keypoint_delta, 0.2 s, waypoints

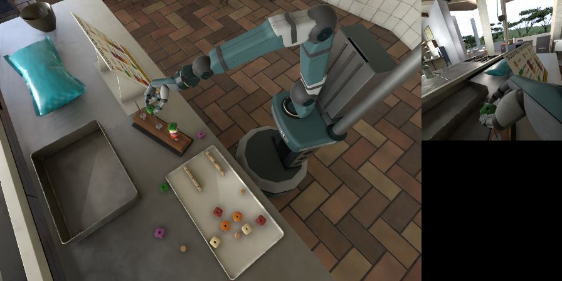R -221 616 438, -47 62 -64, -80 0 59, 16, tips 15 26 124, 15 69 125, 6 44 66. Camera 810, -1 90 44, 100 1 0

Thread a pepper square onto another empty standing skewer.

R499517500490499509514499490t500504499i501495499m500500500
